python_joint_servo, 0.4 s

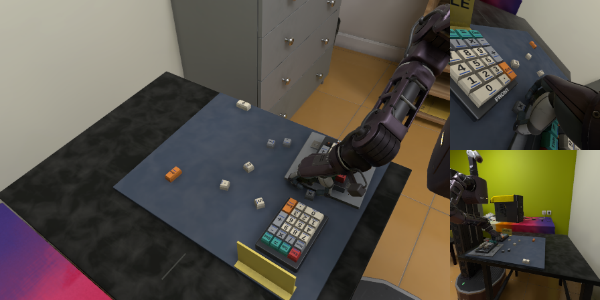R joints 29 50 -97 122 -14 -69 92, 291 -115 28, -1 0 -100, 99 15 -1, 16, tips 14 19 90, 14 60 92, 6 36 63, -8 34 56, -18 32 50. Torso joints 656. Base. Camera 152 353 665, 43 -54 -72, -82 -56 -6
arm.servo_j([0.500, 0.871, -1.690, 2.137, -0.247, -1.202, 1.601])
arm.gripper.move(0.016)
arm.move_thumb(0.014, 0.019, 0.090)
arm.move_index(0.014, 0.060, 0.092)
arm.move_middle(0.006, 0.036, 0.063)
arm.move_ring(-0.008, 0.034, 0.056)
arm.move_little(-0.018, 0.032, 0.050)
torso.move(0.656)
base.move(0.000, 0.000, 0.000)

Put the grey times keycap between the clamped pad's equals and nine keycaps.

arm.servo_j([0.494, 0.870, -1.692, 2.119, -0.259, -1.179, 1.604])
arm.gripper.move(0.011)
arm.move_thumb(0.015, 0.025, 0.090)
arm.move_index(0.015, 0.054, 0.092)
arm.move_middle(0.006, 0.036, 0.062)
arm.move_ring(-0.008, 0.034, 0.055)
arm.move_little(-0.018, 0.033, 0.050)
